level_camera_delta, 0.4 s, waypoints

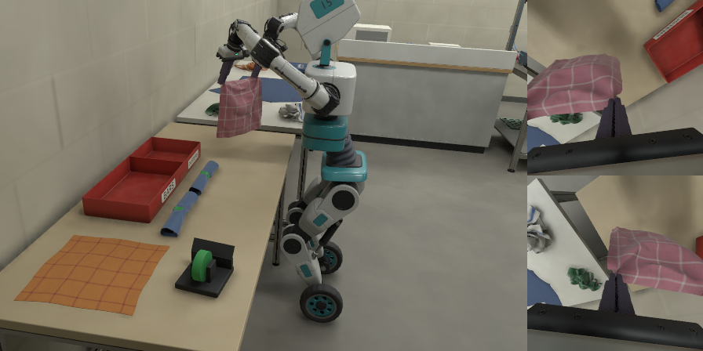R -18 454 2137, -31 91 28, -67 0 -74, 3. L -163 455 1974, -31 91 28, -67 0 -75, 2. Base. Camera 770, 2 42 91, 100 -5 0

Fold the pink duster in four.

R500500500500500500503 L500500500500500500499 B500500500
